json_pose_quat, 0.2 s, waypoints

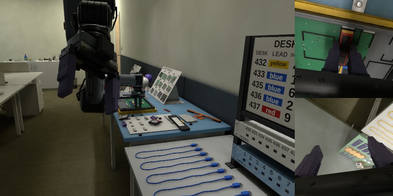R -14 -706 389, -10 -67 -74, 75 43 -49, 94. L 334 383 34, 0 -1 -100, -100 0 0, 21. Base. Camera -19 -1100 490, 27 93 -25, 96 -27 1
{"right": {"position": [-0.014, -0.706, 0.389], "rotation": [0.106, 0.406, 0.839, -0.346], "gripper": 0.094}, "left": {"position": [0.334, 0.383, 0.034], "rotation": [0.002, 0.709, -0.705, 0.003], "gripper": 0.021}, "base": [0.000, 0.000, 0.000]}

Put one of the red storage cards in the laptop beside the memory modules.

{"left": {"position": [0.335, 0.383, 0.033], "rotation": [0.002, 0.706, -0.708, 0.002], "gripper": 0.036}}
